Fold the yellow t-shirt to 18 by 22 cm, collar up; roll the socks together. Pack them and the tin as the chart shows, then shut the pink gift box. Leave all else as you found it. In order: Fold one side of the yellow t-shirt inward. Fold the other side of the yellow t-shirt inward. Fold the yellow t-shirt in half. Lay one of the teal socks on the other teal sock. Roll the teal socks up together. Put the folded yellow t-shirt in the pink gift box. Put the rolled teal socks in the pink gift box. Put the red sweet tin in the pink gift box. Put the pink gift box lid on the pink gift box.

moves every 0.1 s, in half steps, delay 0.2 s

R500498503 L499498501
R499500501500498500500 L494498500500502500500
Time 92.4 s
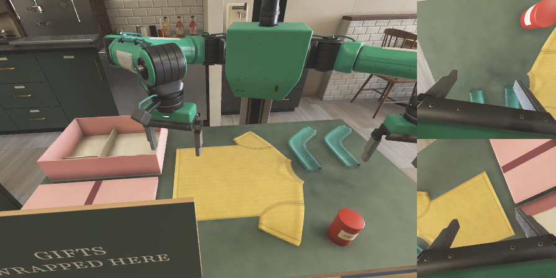C538 R476585346500600499403501523110e427542425 L619596344500600499402500522110e694555397

R499502501500492500496 L487498499500506500495
R499506499500488500500 L482498496500508500500
R499508499500486500496 L477498495500510500497
R499510499500484500500 L472498495500512500500
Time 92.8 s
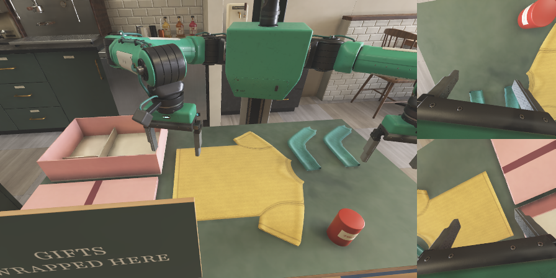C538 R476586346500600500402500517106e427542425 L617596343500600500403500525105e692555395

R499510499500482500497 L469498492500512500496
R498510496500480500500 L464498491500514500500
R498512496500478500495 L464498491500516500495
R500514497500476500500 L462500491497518500500
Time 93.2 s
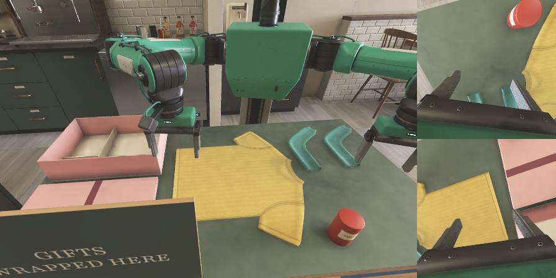C538 R476588345500600500400500506099e427544424 L611596341500600500406500533098e689555392

R500514497499474499495 L460500490497520500495
R498516496499474499500 L457500490500520500500
R496518496500472500495 L454500487500520500494
R497516494500470500500e505504494 L454500487500522500500
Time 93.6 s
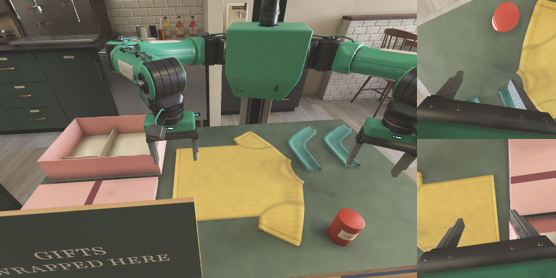C538 R476592343501600500401501484089e428547423 L601597338500600500412500548088e680555385

R500516494500470500495 L456502486500522500494
R498518496500470500500 L456502486500522500500e458494474
R497520494500468500495 L453502486500524500494
R497520494500466500500 L453500486499524501500
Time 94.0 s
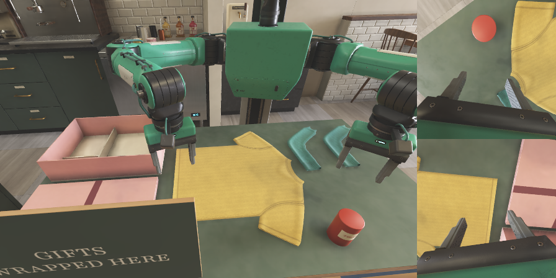C538 R475597342501600500408501462079e429548423 L591597334500600500422500562076e671555379

R498518493500466500494 L454502484499524501494
R500518494499468501500 L456504486500524500500
R500520494499468501494 L457504484500524500494
R498520493500466500500 L457504484499526501500
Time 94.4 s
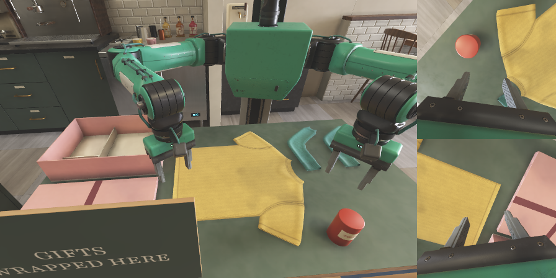C538 R475601340500600500419501442068e429550422 L582598331500600500433500574064e664555375

R498518493500466500495 L459506486499524501494
R500518494499466499500e507504493 L461506485500524500500
R498520496499468499495e505504494 L461504485500524500496
R497518494500468500500e508512491 L464506485500522500500
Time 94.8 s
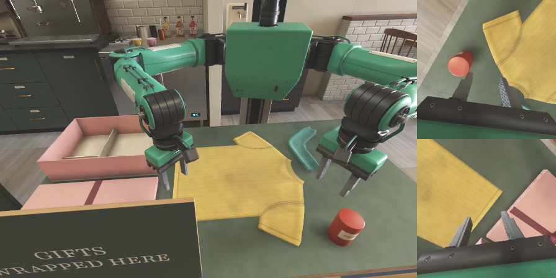C538 R474606338500600500437500422057e430553420 L572600327500600500449500586052e655555371

R498518493500468500495 L467508485499522499497
R500518494500470500500 L467514485497520500500
R498518496500472500496 L469520487499518501497
R498516496500472500500 L471524487500518500500
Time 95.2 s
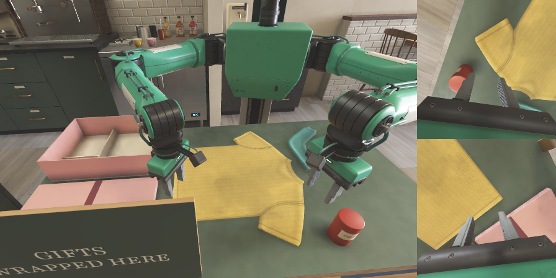C538 R474610336501600500458500409047e431554420 L564602324500600500465500594045e646556368

R500514494499472501496 L473528488500516500500
R501514496499474501500 L476530491499516501500
R500514497500476500497 L479530491499516501496
R500512497500478500500 L480530489499514501500e472508495
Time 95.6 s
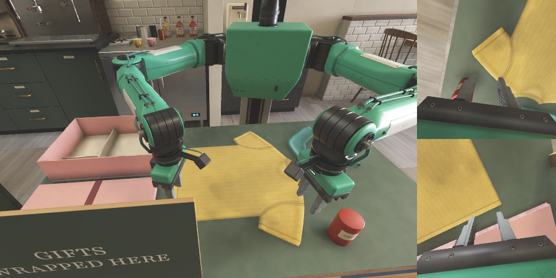C538 R473614335500600500479500402039e432557419 L557608320500600500477500597042e639559367

R500510497500480500497e508506491 L481530491500512500500e474508498
R500510497500482500500e507500493 L484524493500510500500
R500508497500484500500 L487522493499510501497
R500506500500486500500 L490520496499510501500
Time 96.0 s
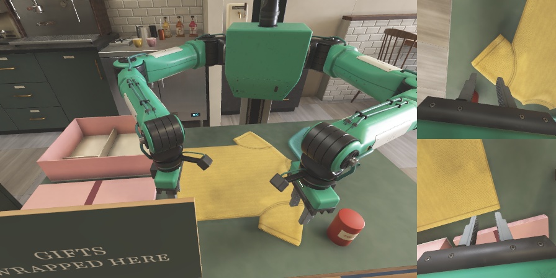C538 R473617334500600500495500400033e433559418 L553615318500600500488500599038e633561366

R500504500500488500500 L491516497500506500500
R500502500 L494510497500504500500
R500500500499498501500
hold
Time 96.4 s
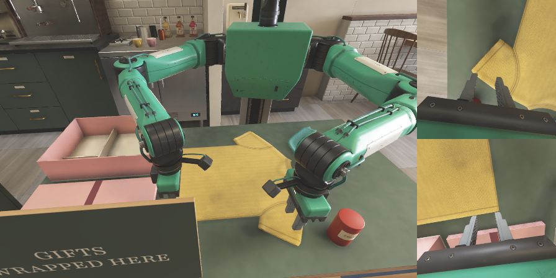C538 R473619333500600501505501400033e433559417 L550619316500600500494500600035e630564366

hold
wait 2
R502496504 L503496503
hold
hold
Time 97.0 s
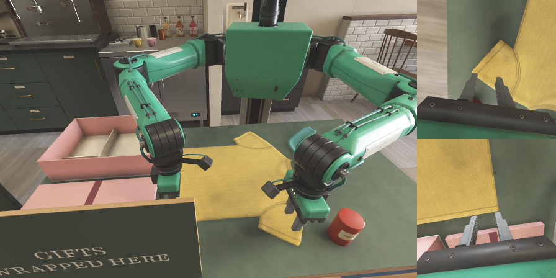C538 R473619333499600500506500400033e433559417 L550619316500600500494500600035e630564366

L500498503
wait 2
R501504501 L503504503
R503514500 L503514503
R501524499 L506526503
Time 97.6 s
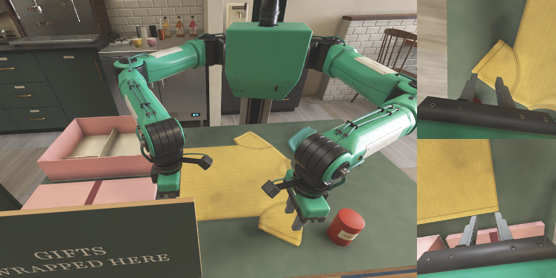C538 R473619333499600500506500400033e433559418 L550619316500600500494500600035e630564366

R503532497 L506534503
R503538497500500497500 L506536503
R501538499 L509538503499500499500
R501532499 L509534503
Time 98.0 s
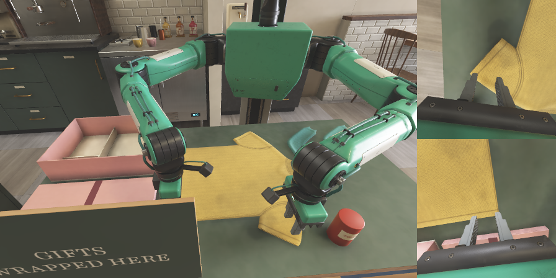C538 R473626332500600500506500400033e434562417 L551626317500600500494500600035e631567366

R501526499 L504526504
R501516499 L503516503
hold
hold
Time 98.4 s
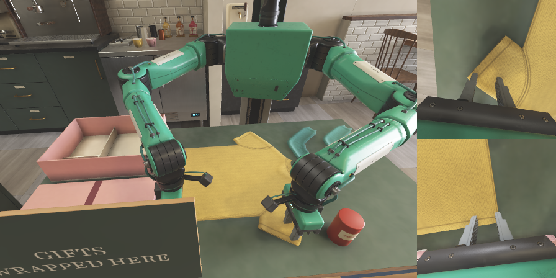C538 R473633332501600500506500400033e435566416 L553633317501600500494500600035e631571366

hold
R500500503 L500498503
R500502503 L500502503
R501504501 L501504501
R501504501 L501504501
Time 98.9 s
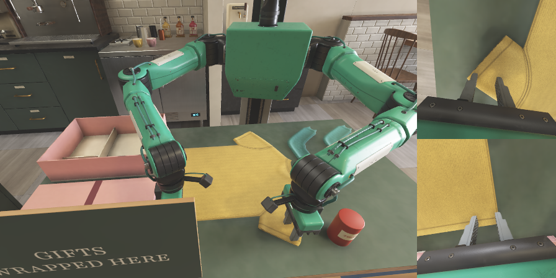C538 R473634332501600500506500400033e435567416 L553633317500600500494500600035e631571366

R501504501 L501504501
R500504503 L500506503
R500504503 L500506503
R501504501 L501506501
